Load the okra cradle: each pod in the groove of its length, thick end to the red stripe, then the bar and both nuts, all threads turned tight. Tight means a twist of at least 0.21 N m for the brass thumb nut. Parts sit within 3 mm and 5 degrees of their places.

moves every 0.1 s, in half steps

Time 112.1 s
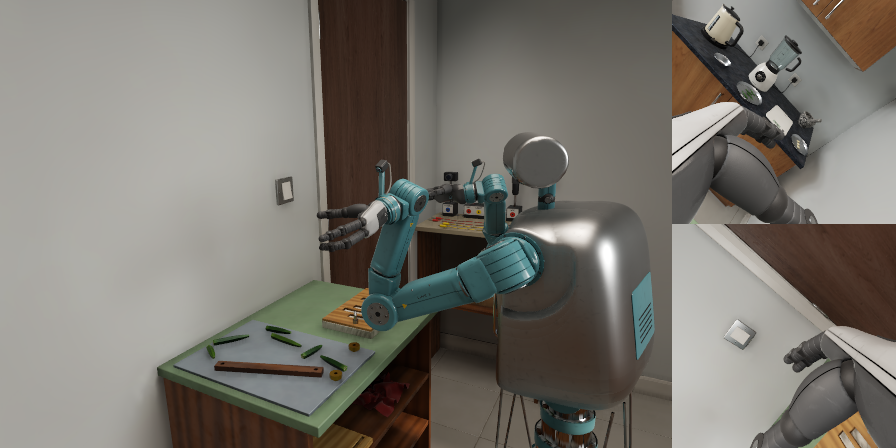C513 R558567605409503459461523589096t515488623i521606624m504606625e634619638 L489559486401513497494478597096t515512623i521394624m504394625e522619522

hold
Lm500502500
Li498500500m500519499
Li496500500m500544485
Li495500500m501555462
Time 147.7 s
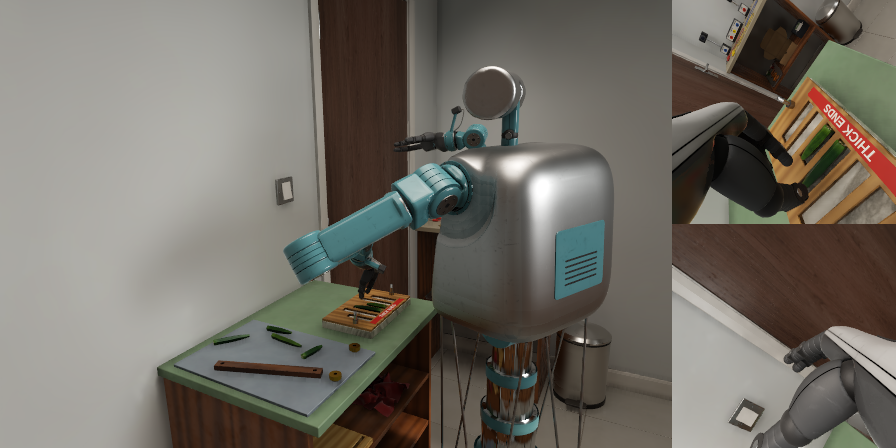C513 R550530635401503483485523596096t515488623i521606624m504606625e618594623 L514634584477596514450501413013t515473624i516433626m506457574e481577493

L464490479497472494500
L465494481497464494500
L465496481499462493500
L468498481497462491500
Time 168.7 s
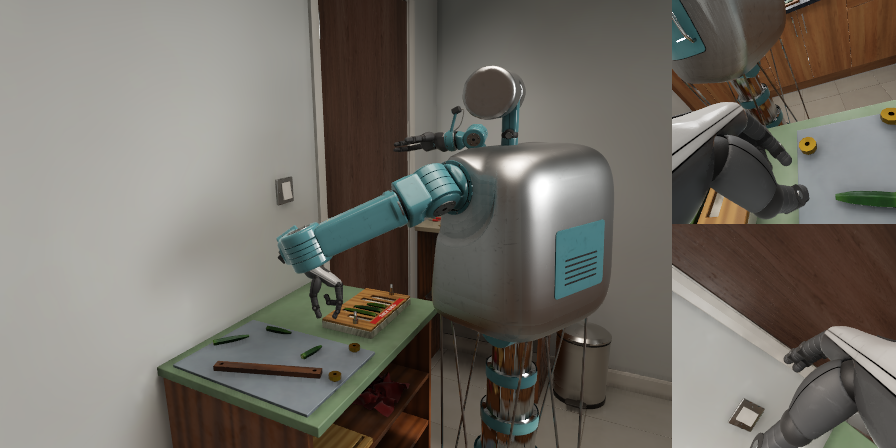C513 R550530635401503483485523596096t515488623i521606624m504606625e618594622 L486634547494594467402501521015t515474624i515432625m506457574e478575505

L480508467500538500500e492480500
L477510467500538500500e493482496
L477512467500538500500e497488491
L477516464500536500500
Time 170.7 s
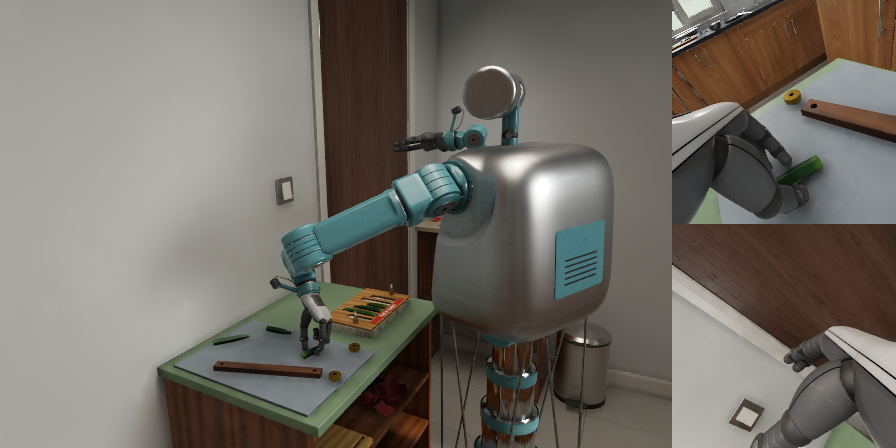C513 R550530635401503483485523596096t515488623i521606624m504606625e618594622 L476650533478594475425501566015t515474624i515432625m506457574e478575503

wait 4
L500502500
hold
hold
Lt500498500i500502500
Lt500496500i500504500
Li500505500
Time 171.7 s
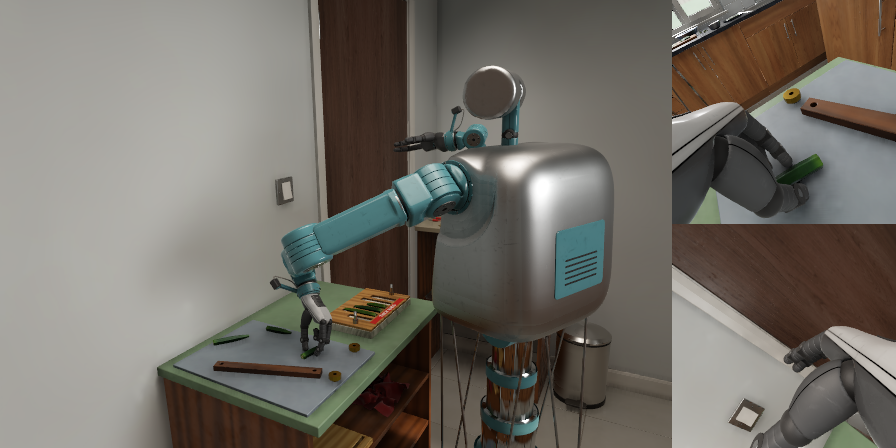C513 R550530635401503483485523596096t515488623i521606624m504606625e618594622 L476651533478594475425500566012t516472624i515434625m506457574e478575503

Lt499496500i500505500
Lt499496500i500505500
Li501505500
Lt500496500i501505500
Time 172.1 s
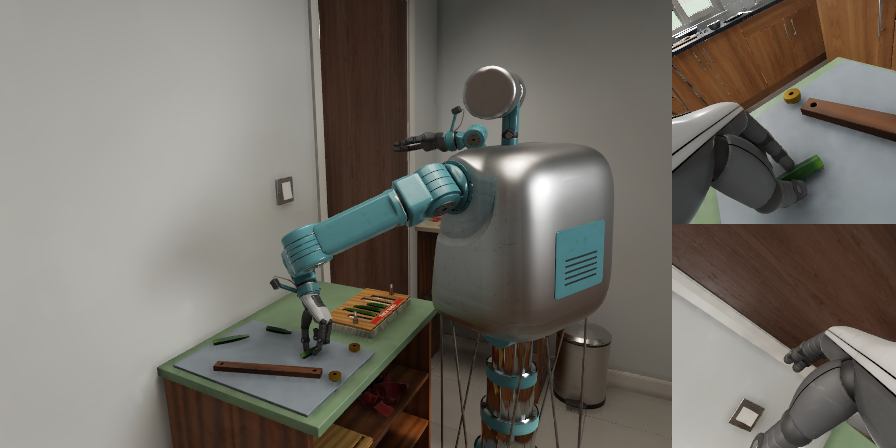C513 R550530635401503483485523596096t515488623i521606624m504606625e618594622 L476651533478594475425500566006t516469624i516440626m506457574e478575503

Lt500496500i501506500
Lt500498499i500503499
Lt500497499i500504498m500500498
L500498500t500494499i501505498m500500497
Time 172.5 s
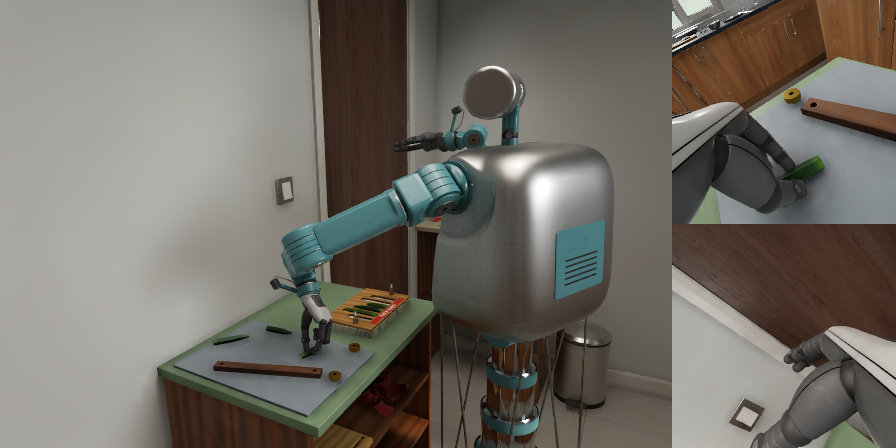C513 R550530635401503483485523596096t515488623i521606624m504606625e618594622 L476651533478594475425500566005t516469624i516442625m506457573e478575503

L500478500m500500497
L500456500500498500500m500500497
L503438503500486500500
L504432507500474500500
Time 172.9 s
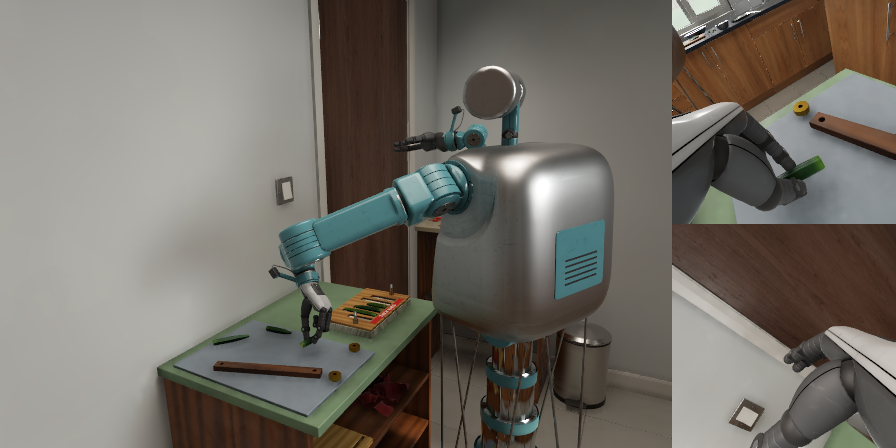C513 R550530635401503483485523596096t515488623i521606624m504606625e618594622 L476641533479594474421500561004t515468625i516442625m506456570e477572501

L505436511500466500500
L511446517499462499500
L516456523499460499500
L522468529500460500500
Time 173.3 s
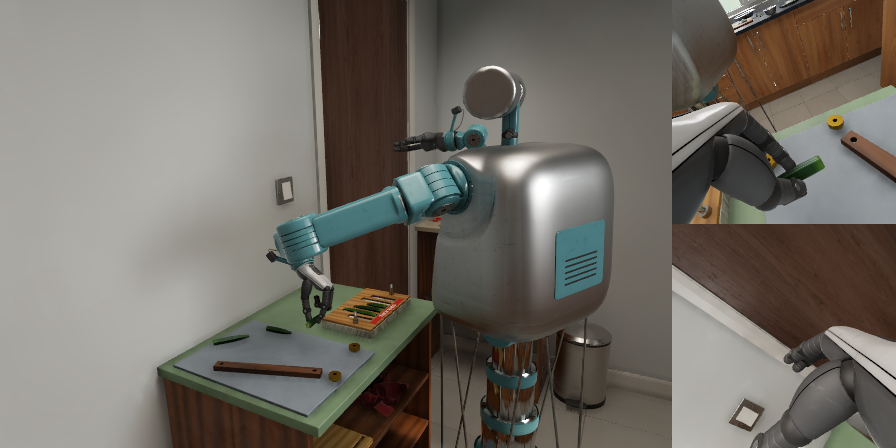C513 R550530635401503483485523596096t515488623i521606624m504606625e618594622 L479630537488594469407500538004t515468625i516442625m506456569e476568499

L525478532500460500500
L525486532500462500500
L525492532500462500500
L525496532500460500500e497494503
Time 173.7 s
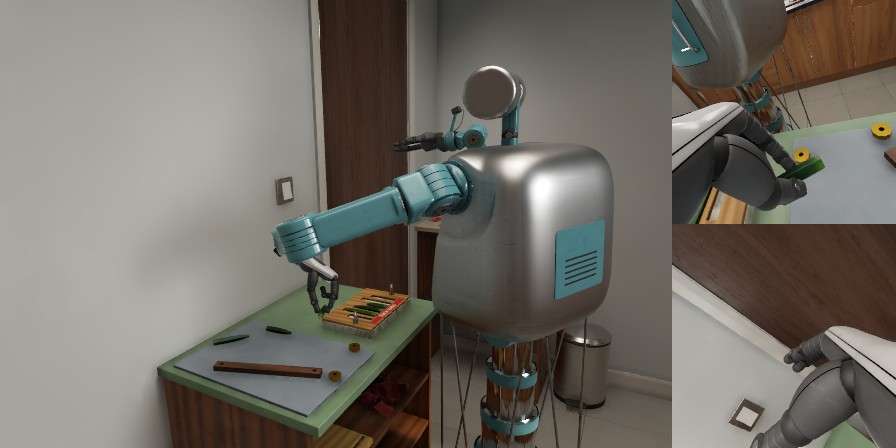C513 R550530635401503483485523596096t515488623i521606624m504606625e618594622 L485627544496594466401500510004t515468625i516442625m506456569e476568500

L525498532500460500500
L525498532501462499500
L525502532501462499500
L523504530500460500500
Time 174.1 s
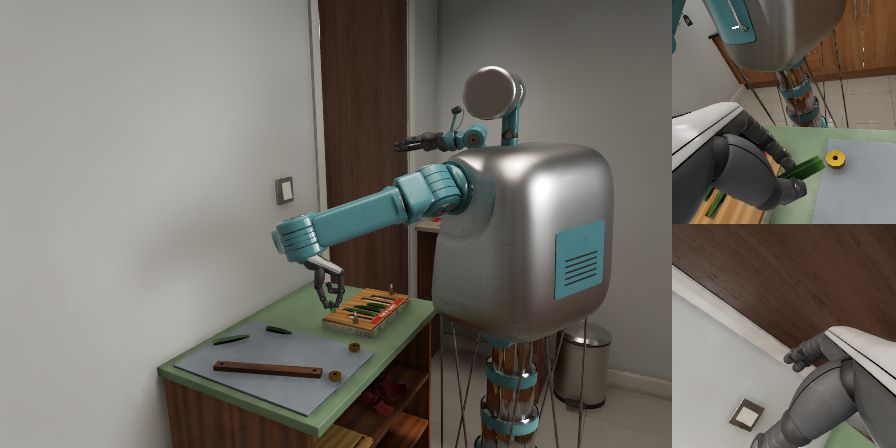C513 R550530635401503483485523596096t515488623i521606624m504606625e618594623 L491627551506594467402500482004t515468625i516442625m506456569e476567499

L523504530500460500500
L525504529501462499500t502494498i500505499m500500499
L525506529503462500500
L525508532501460501500
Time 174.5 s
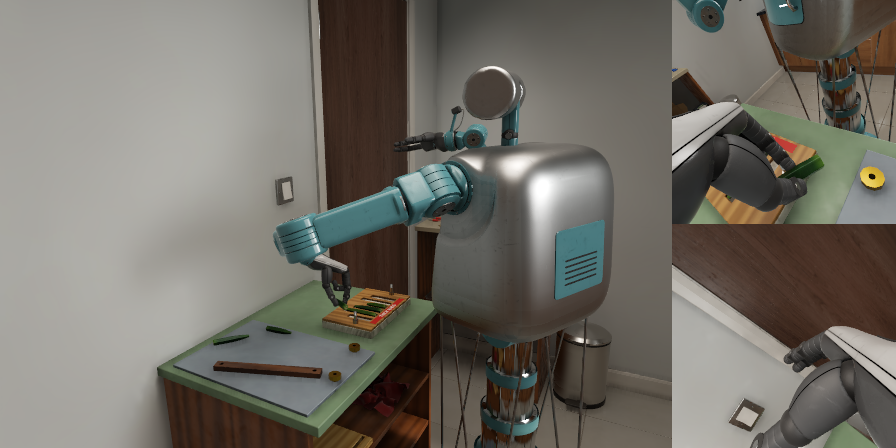C513 R550530635401503483485523596096t515488623i521606624m504606625e618594623 L496628557515594470411500454004t516468624i516441626m506456569e476567497

L526510533500460500500
L526512533501462499500
L529516533501462499500
L530518535501460501500
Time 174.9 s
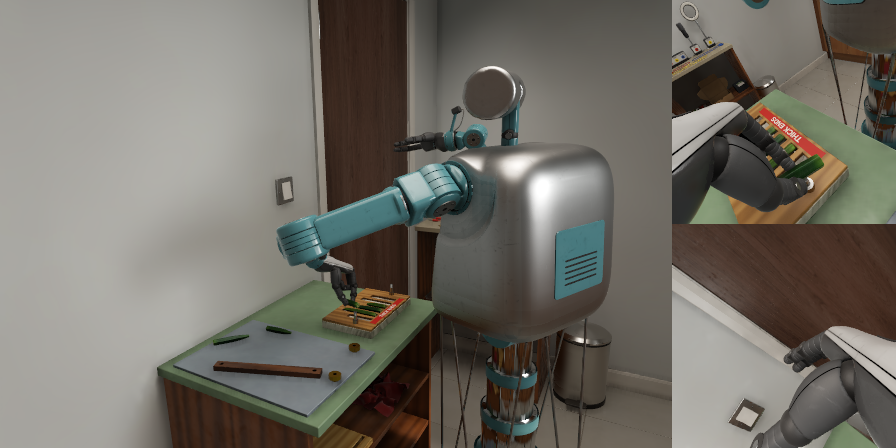C513 R550530635401503483485523596096t515488623i521606624m504606625e618594623 L503631564523594475427500431004t516468624i516441626m506456569e477568494

L530522535501462501500
L529526533501466499500t500495499
L525532529501474499500
L518530522500480500500
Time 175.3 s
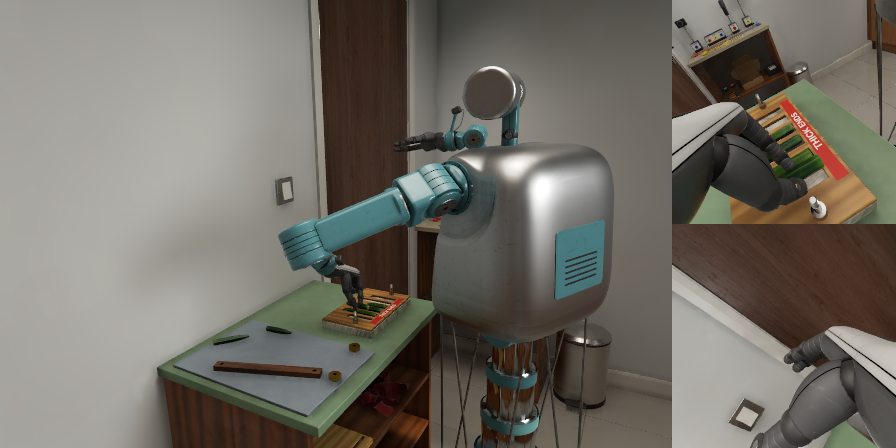C513 R550530635401503483485523596096t515488623i521606624m504606625e618594623 L508637571528594481445500417004t516468625i516441626m506456569e478570494

L510518510501488501500
hold
hold
hold
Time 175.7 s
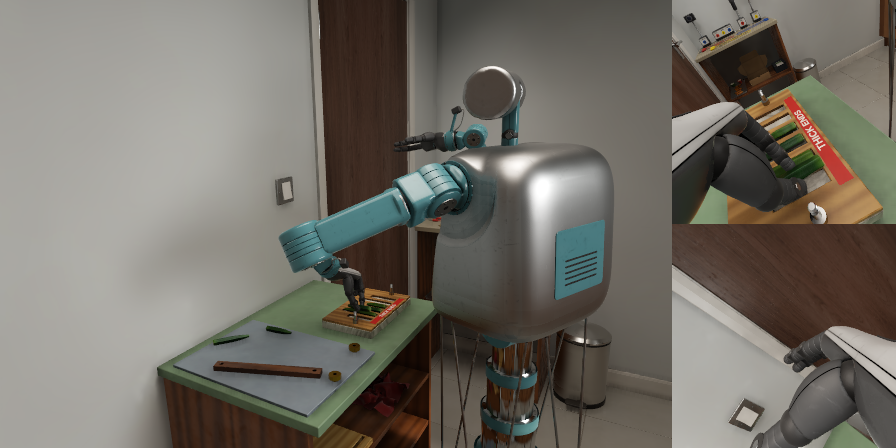C513 R550530635401503483485523596096t515488623i521606624m504606625e618594623 L509638572528594483448500415004t516468625i516441626m506456569e478571494

L500510503500504500500
L501520504501508499500
L503526503501508499500
L500524500
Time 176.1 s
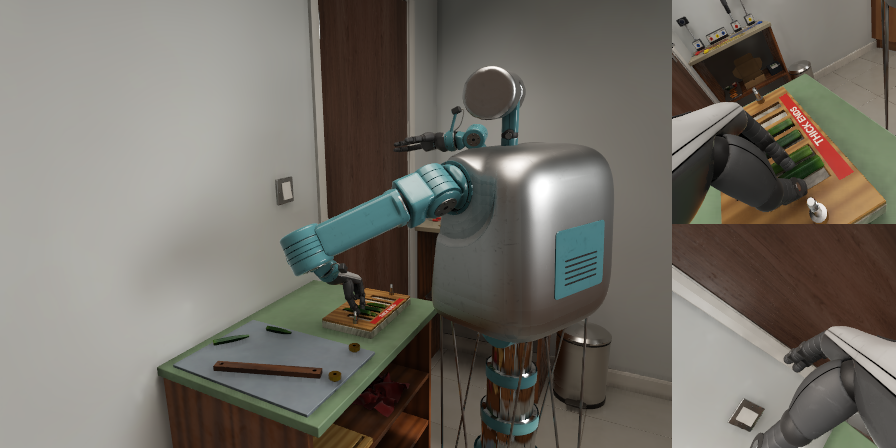C513 R550530635401503483485523596096t515488623i521606624m504606625e618594623 L509642573528594482444501417004t516468625i516442626m506456569e479573496

L500518500
L500510500
L500506500
hold
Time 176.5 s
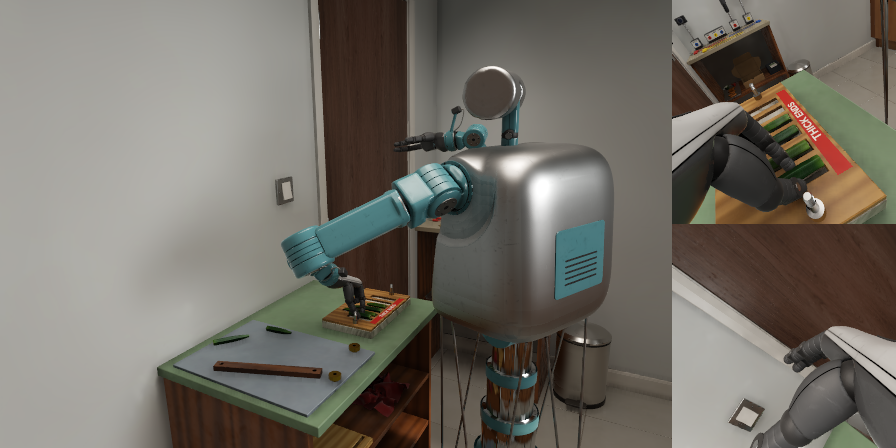C513 R550530635401503483485523596096t515488623i521606624m504606625e618594623 L509644573528594482444501417004t516468625i516442626m506456569e479575496

hold
hold
Lt499497499i500503499
Lt499500500i500501500
Lt500501500i500499500
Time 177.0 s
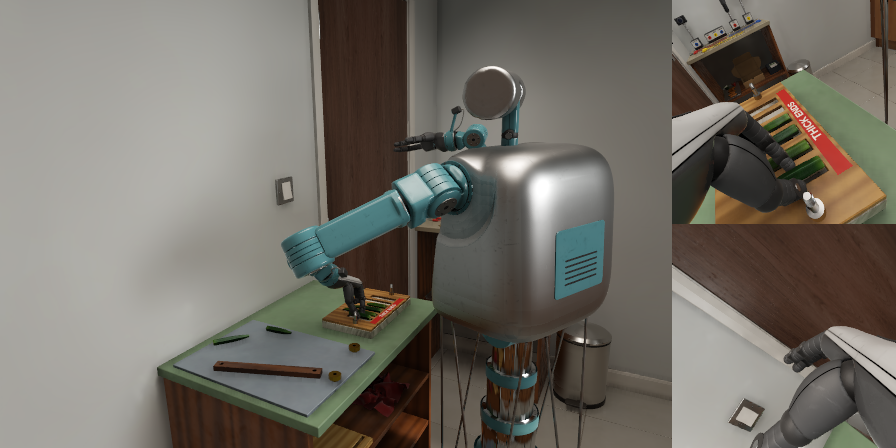C513 R550530635401503483485523596096t515488623i521606624m504606625e618594623 L509645573528594482444501417006t515469625i516441626m506456569e479575496

Lt501502500i500498500
Lt501502500i500497500
Lt501503500i500497500
Lt500501500i499496500m500500501
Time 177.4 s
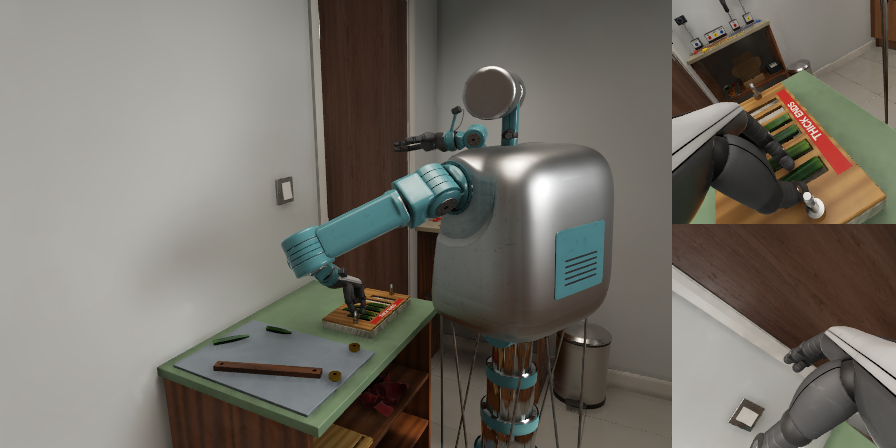C513 R550530635401503483485523596096t515488623i521606624m504606625e618594623 L509644573528594482444501417010t516472625i516438626m506456569e479575496

Lt499499500m500500502
Lm500501503
Lm500501503
L500498500i500500499m500500502
L500492500m500500502
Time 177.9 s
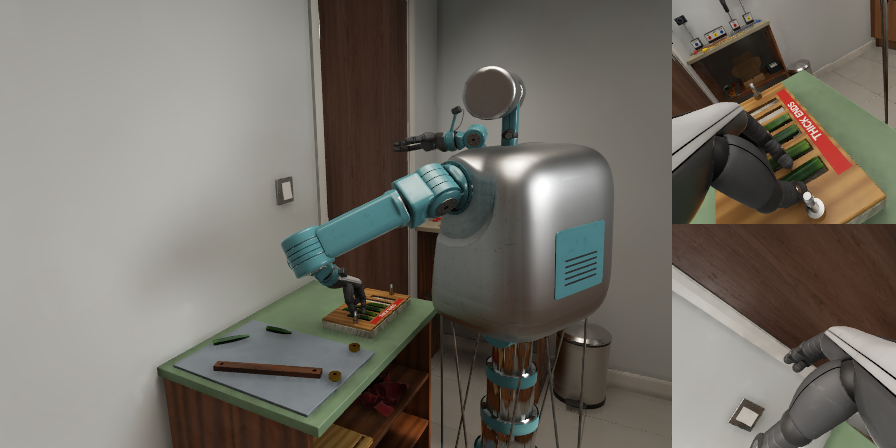C513 R550530635401503483485523596096t515488623i521606624m504606625e618594623 L509644573528594482444501417009t515471625i515436626m506457572e479575496

L499482501m500499502
L500470500
L500464500e493478496
L500466500
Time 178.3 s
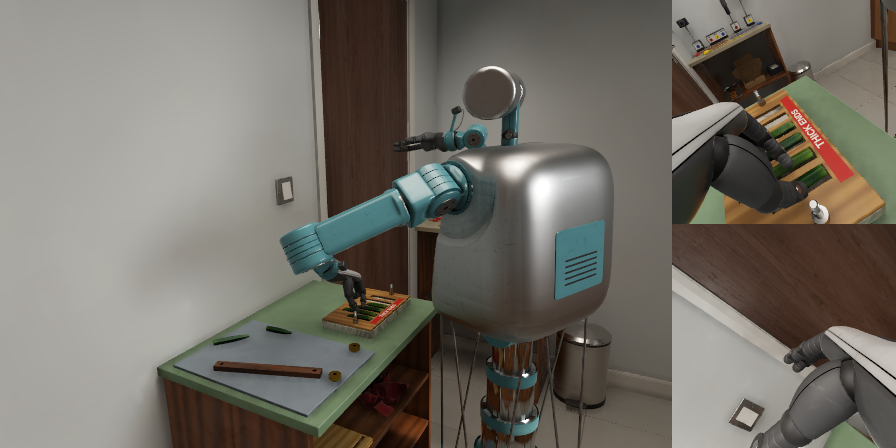C513 R550530635401503483485523596096t515488623i521606624m504606625e618594623 L509639573528594482444501417009t515471625i515436625m506456574e478572495

L500476500
hold
hold
hold
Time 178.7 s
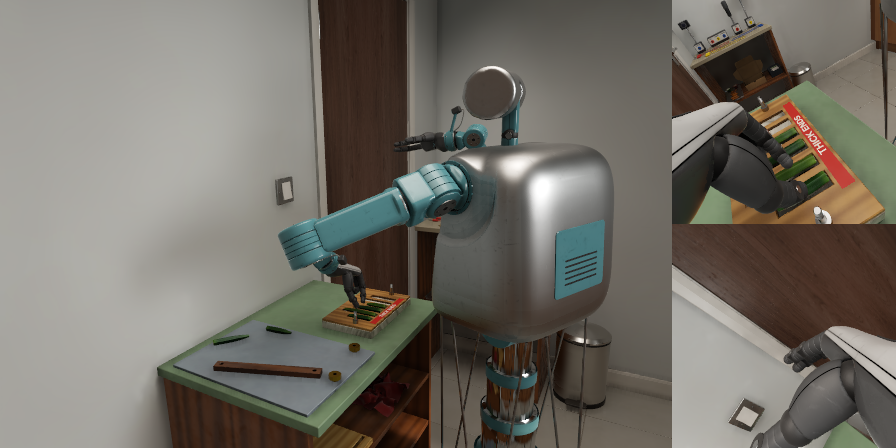C513 R550530635401503483485523596096t515488623i521606624m504606625e618594623 L509636573528594482444501417009t515471625i515436625m506456574e478570495

L483490497t500504500i500496501
L461482493501498501500
L434482486503490506500i500497500
L417488479504482510500
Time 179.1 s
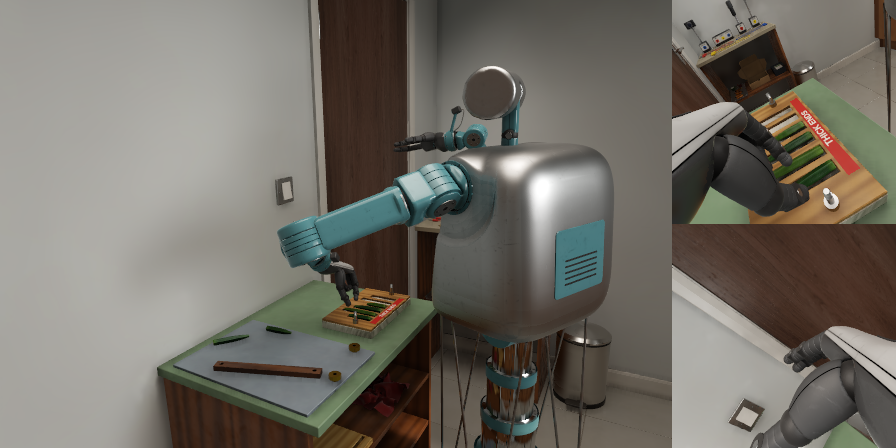C513 R550530635401503483485523596096t515488623i521606624m504606625e618594623 L502633571527595484447501415015t515474625i515433626m506456574e477568492

L407492478508476514500
L404494478509472519500
L409496479508470520500
L414498479508470520500
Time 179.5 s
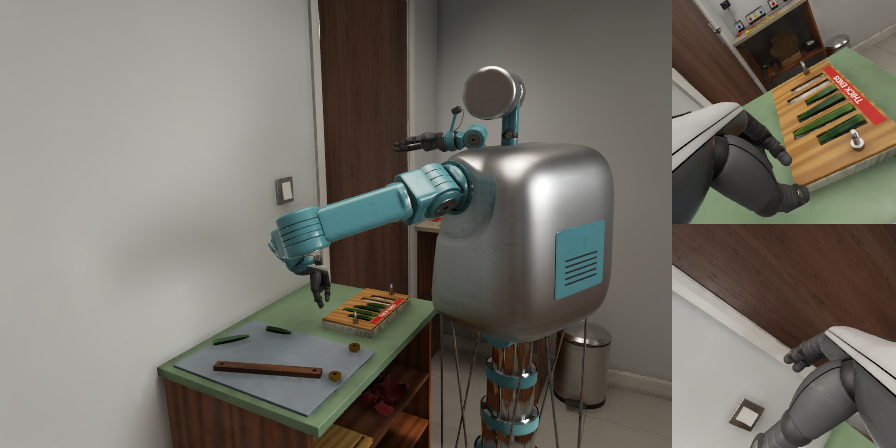C513 R550530635401503483485523596096t515488623i521606624m504606625e618594623 L482632567517598494464501407015t515474625i515432625m506456574e478560484

L418500481505470520500
L423500482504470521500
L425502483504470521500
L427504484504470521500
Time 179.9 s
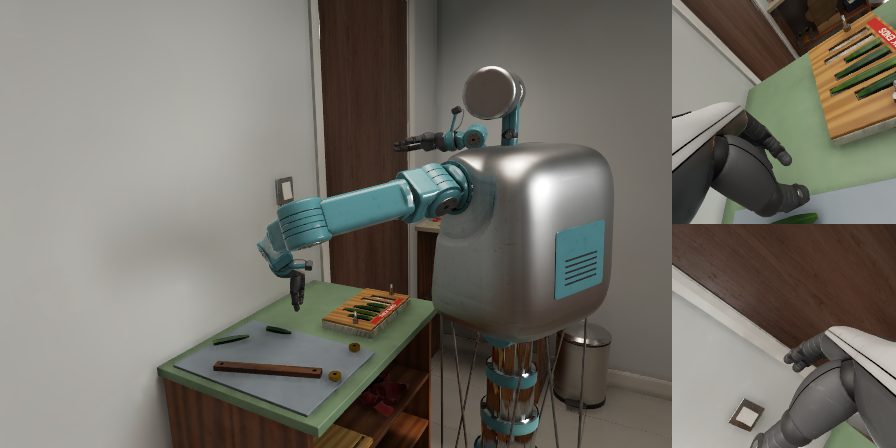C513 R550530635401503483485523596096t515488623i521606624m504606625e618594623 L464632563503600500485500401015t515474625i515432625m506456574e479555479

L425504485502470523500
L425506485499470523500
L424508484499470523500
L421510484499470523500
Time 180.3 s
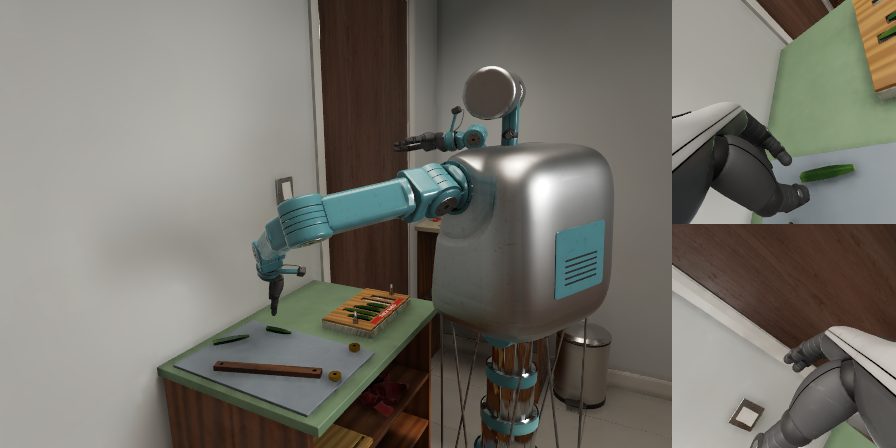C513 R550530635401503483485523596096t515488623i521606624m504606625e618594623 L448633560487599499507500400015t515474625i515432625m506456574e480554478

L417512482497470523500
L413516484495470521500
L410518484495472518500
L417522485495476515500
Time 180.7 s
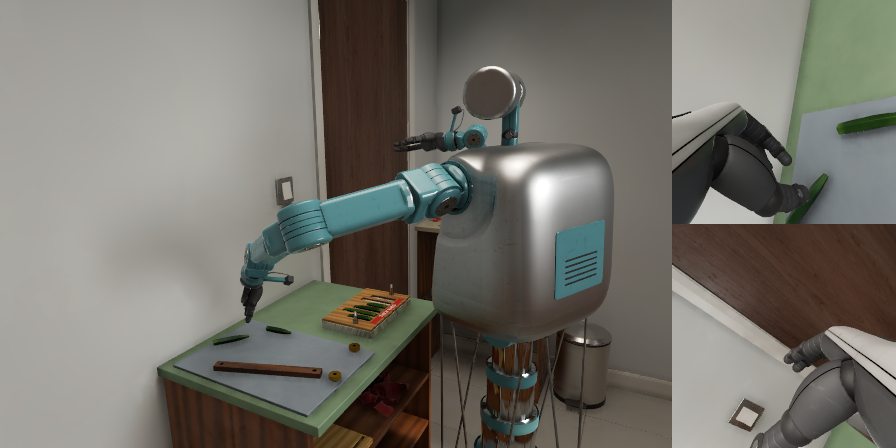C513 R550530635401503483485523596096t515488623i521606624m504606625e618594623 L429636557474596493528500404015t515474625i515432625m506456574e479558481

L432524487495482513500
L452522490496488510500
L475514494
hold
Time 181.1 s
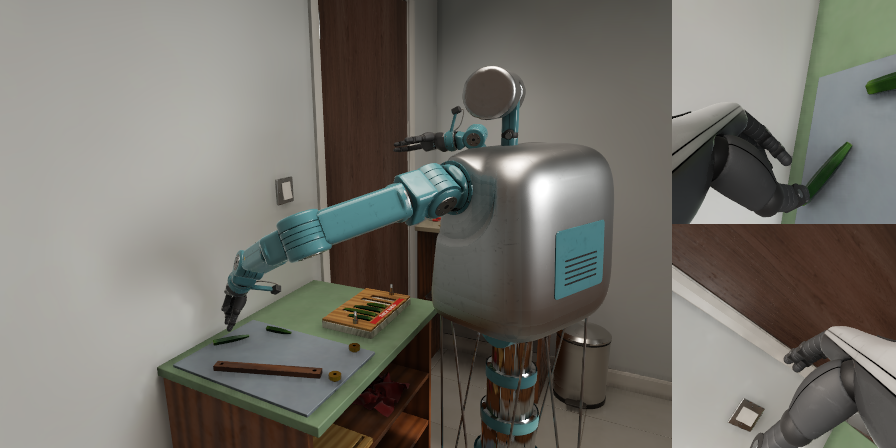C513 R550530635401503483485523596096t515488623i521606624m504606625e618594623 L418640554469594487537500407015t515474625i515432625m506456574e479563485

hold
hold
hold
L500512500e498498504
L500524500501502501500
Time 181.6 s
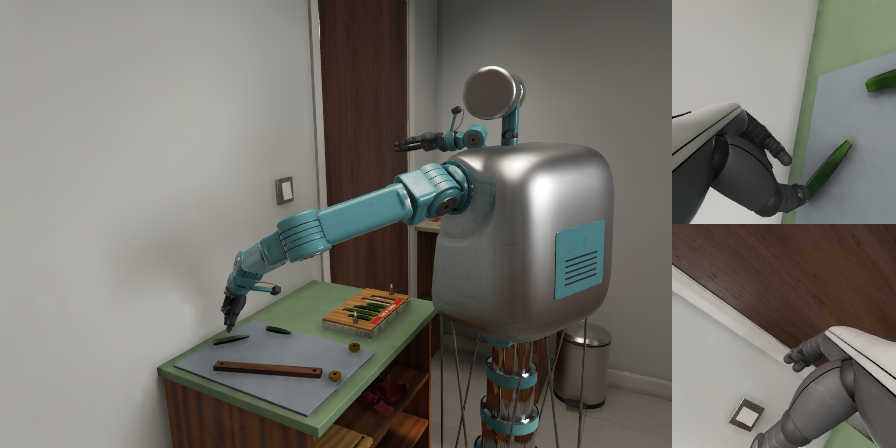C513 R550530635401503483485523596096t515488623i521606624m504606625e618594623 L418642554468594487537500407015t515474625i515432625m506456574e478563485

L499530501
L499534499
L499530499
L500524500
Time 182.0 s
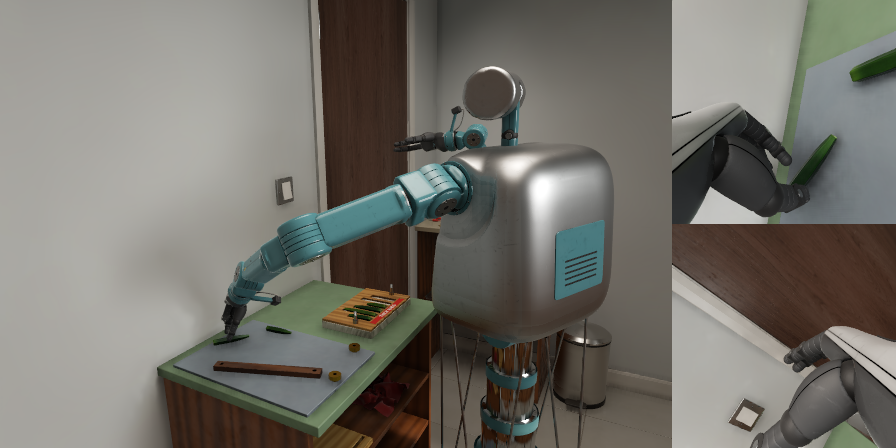C513 R550530635401503483485523596096t515488623i521606624m504606625e618594623 L418648554468594488536501407015t515474625i515432625m506456574e478566487

L500516500
L500510500
hold
L500502500
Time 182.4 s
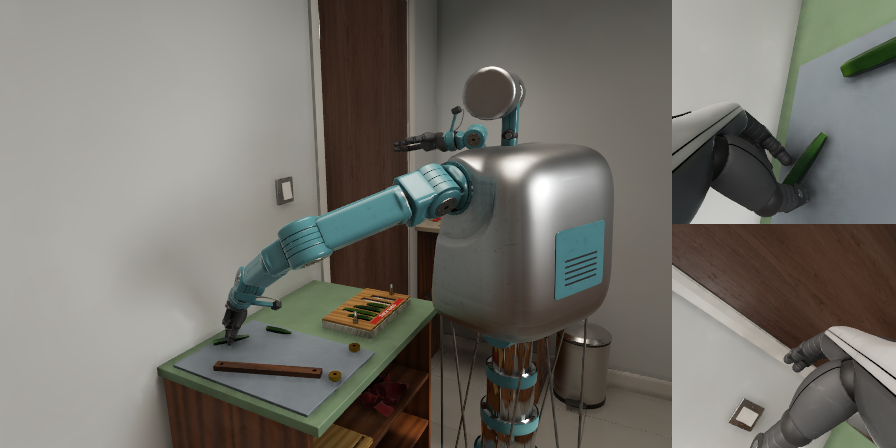C513 R550530635401503483485523596096t515488623i521606624m504606625e618594623 L418650554468594488536501407015t515474625i515432625m506456574e479568488

L500502500
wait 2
Lt500493500i500504500
hold
Li500504500
Lt501494499i500505500
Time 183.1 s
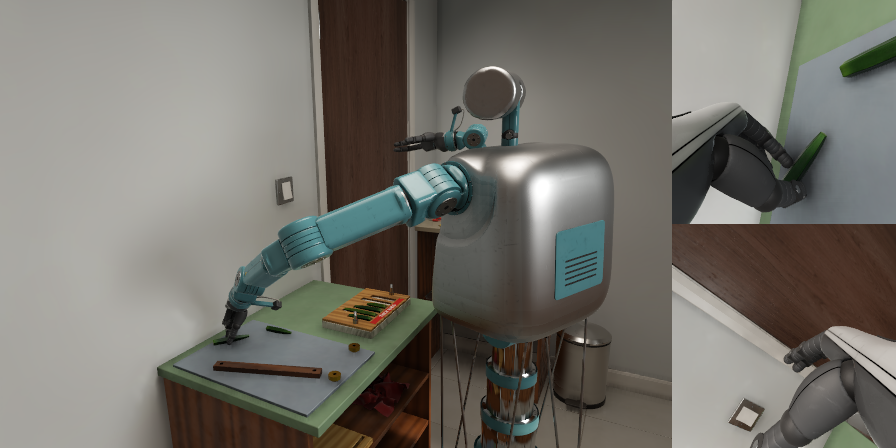C513 R550530635401503483485523596096t515488623i521606624m504606625e618594623 L418650554468594488536501407008t514469625i515436625m506456574e479568488

Lt501494499
Lt501495500i501505500
Lt501498499i501503499
Lt501497499i501504499m500500497
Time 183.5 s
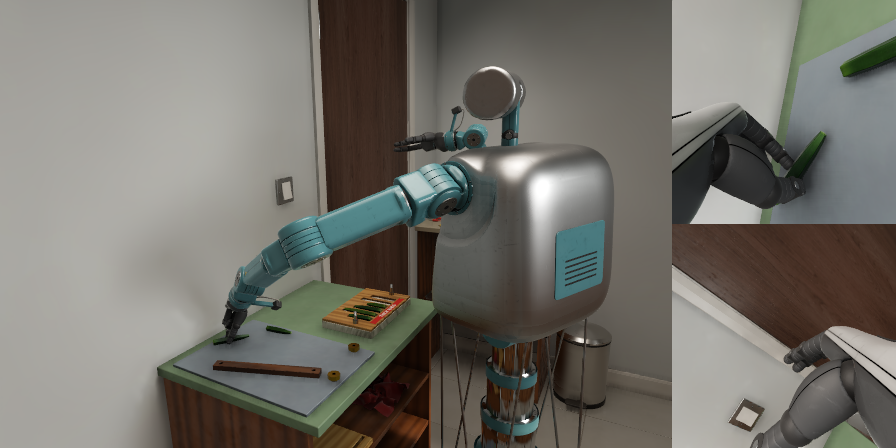C513 R550530635401503483485523596096t515488623i521606624m504606625e618594623 L418650554468594488536501407004t515467625i516439626m506456574e479568488

L503492506t501494498i501506498
L510474516500498500500m500500497
L525460535500488500500i500505499m500500497
L544458555500476500500
